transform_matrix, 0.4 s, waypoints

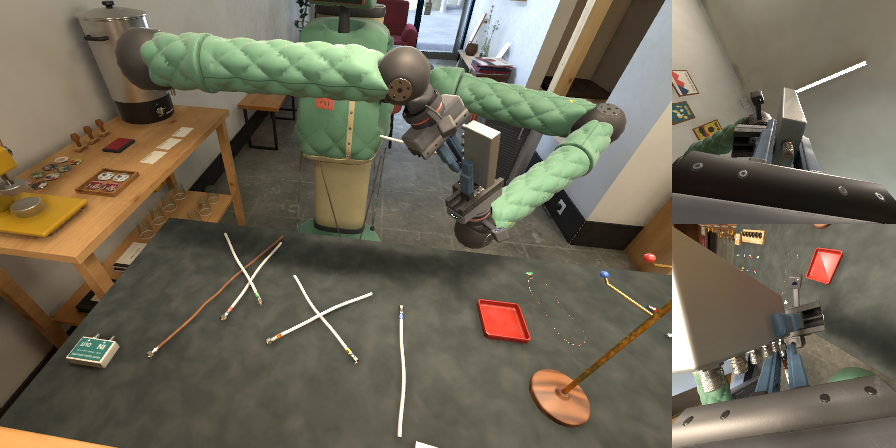R 649 305 1097, -11 65 -75, 51 -61 -61, 11. L 684 323 1120, 19 -32 93, -59 72 37, 22. Camera 1231 133 1407, -75 -8 -65, -14 99 3
right matrix: 0.855 0.506 -0.114 0.649 0.450 -0.614 0.648 0.305 0.258 -0.606 -0.753 1.097; gripper: 0.011
left matrix: 0.787 -0.588 0.188 0.684 0.615 0.720 -0.323 0.323 0.055 0.369 0.928 1.120; gripper: 0.022

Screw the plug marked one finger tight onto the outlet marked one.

right matrix: 0.896 0.379 -0.231 0.649 0.399 -0.459 0.794 0.305 0.195 -0.804 -0.562 1.096; gripper: 0.000
left matrix: 0.789 -0.587 0.183 0.683 0.612 0.724 -0.317 0.323 0.054 0.363 0.930 1.120; gripper: 0.000
